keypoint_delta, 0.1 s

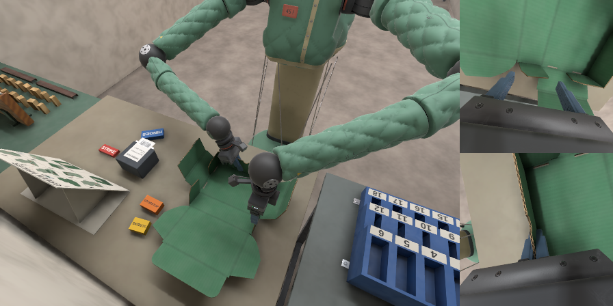R 18 754 540, 38 90 -19, -44 -1 -90, 3. L 73 661 315, 0 100 0, 44 0 90, 84. Base. Camera 781, -3 77 63, 100 3 0

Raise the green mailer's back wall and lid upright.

R500500499499501498503501506 L499515498
